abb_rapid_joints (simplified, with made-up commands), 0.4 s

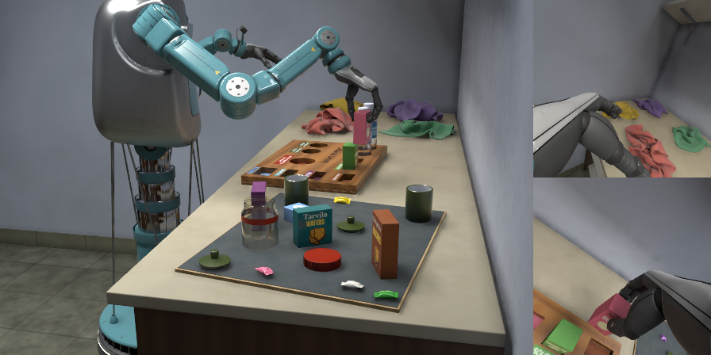R joints 52 31 -27 92 17 -96 49, 600 -322 180, 1 1 -100, 86 -51 0, 29, tips 15 25 124, 23 69 126, 7 69 125. L joints -25 45 38 138 33 -58 97, 429 430 247, 71 -41 -57, -50 -86 0, 96, tips 15 12 123, 21 -106 124, 4 -106 125. Torso joints 324. Base. Camera 245 -1906 484, 6 96 -28, 100 -7 -2
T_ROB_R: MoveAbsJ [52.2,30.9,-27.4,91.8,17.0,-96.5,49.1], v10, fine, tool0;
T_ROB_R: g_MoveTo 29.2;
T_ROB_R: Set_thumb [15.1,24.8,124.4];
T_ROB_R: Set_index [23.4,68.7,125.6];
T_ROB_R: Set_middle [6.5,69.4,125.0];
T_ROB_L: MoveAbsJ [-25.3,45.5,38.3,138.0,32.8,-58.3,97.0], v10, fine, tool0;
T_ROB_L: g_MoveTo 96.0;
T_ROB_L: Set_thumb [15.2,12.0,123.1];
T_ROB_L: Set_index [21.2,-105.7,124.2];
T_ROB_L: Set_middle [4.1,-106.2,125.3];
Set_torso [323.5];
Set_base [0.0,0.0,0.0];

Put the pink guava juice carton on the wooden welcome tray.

T_ROB_R: MoveAbsJ [58.0,20.5,-35.3,89.4,13.1,-100.8,54.2], v300, fine, tool0;
T_ROB_R: g_MoveTo 14.3;
T_ROB_R: Set_thumb [15.5,34.4,122.6];
T_ROB_R: Set_index [22.7,62.8,124.4];
T_ROB_R: Set_middle [6.4,65.1,123.6];
T_ROB_L: MoveAbsJ [-25.4,45.5,38.5,138.1,33.0,-58.3,97.0], v10, fine, tool0;
